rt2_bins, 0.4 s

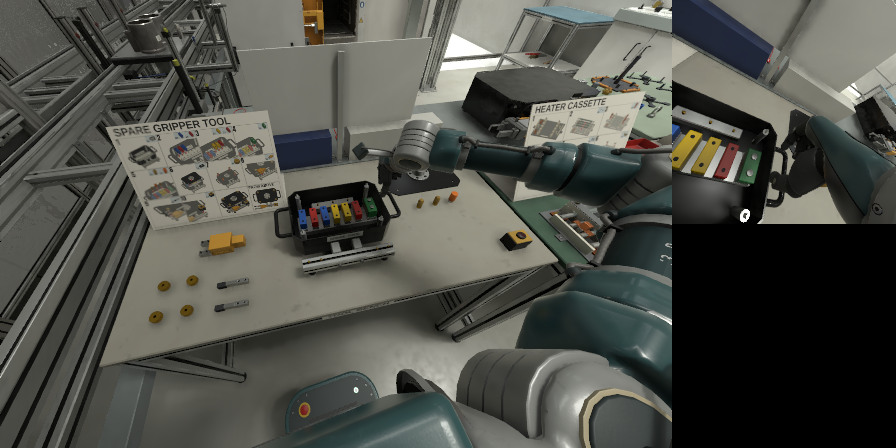R 540 -288 987, 0 3 -100, 95 -30 -1, 22, tips 15 21 124, 15 73 125, 6 43 74, -10 40 66, -21 39 59. Base. Head -17 52. Camera 125 -26 1424, 59 -18 -79, -29 -96 0

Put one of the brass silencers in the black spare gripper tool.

0 128 97 128 126 129 70 233 128 133 127 129 121 127 128 128 127 128 128 127 128 128 127 128 128 128 128 128
